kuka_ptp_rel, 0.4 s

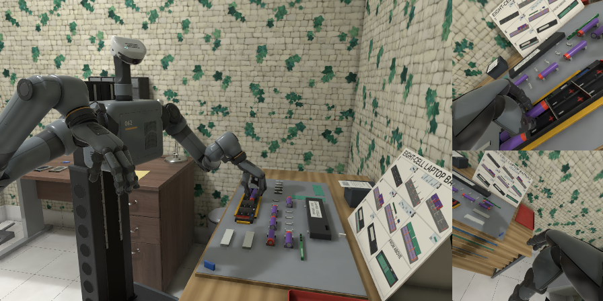R joints -13 66 50 119 -102 96 -172, 399 -405 237, 0 -1 -100, 100 -1 0, 96, tips 17 -13 122, 29 106 123, 6 107 125, -18 107 121. L joints 21 35 -36 125 9 -100 64, 526 155 40, 0 1 -100, -96 -28 0, 12, tips 17 -32 124, 25 -60 125, 6 -60 124, -14 -42 57. Torso joints 601. Base. Camera 923 -881 461, -43 87 -22, 89 45 2

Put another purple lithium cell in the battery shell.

R: PTP_REL {A1 0.01, A2 0.00, A3 -0.07, A4 0.04, A5 -0.02, A6 -0.05, A7 0.07}
L: PTP_REL {A1 0.31, A2 -0.13, A3 0.11, A4 0.05, A5 0.15, A6 -0.38, A7 -0.08}
L: GRIP(17.5)
L: SET_thumb({thumb_x -1.2, thumb_y 14.2, thumb_z 2.5})
L: SET_index({index_x 0.6, index_y -8.8, index_z 2.0})
L: SET_middle({middle_x 0.0, middle_y -7.9, middle_z 2.1})
L: SET_ring({ring_x 0.0, ring_y 0.0, ring_z 0.9})
